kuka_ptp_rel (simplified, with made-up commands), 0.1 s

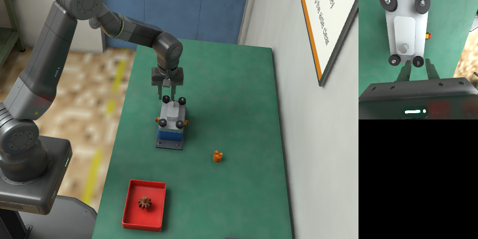R joints -48 45 81 0 54 126, 465 350 108, 1 0 -100, -98 -21 -1, 35. Torso joints 513. Base. Camera 591 -696 1175, -4 66 -75, 99 14 6

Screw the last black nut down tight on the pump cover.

PTP_REL {A1 0.06, A2 -0.15, A3 -0.14, A4 0.06, A5 0.27, A6 -12.86}
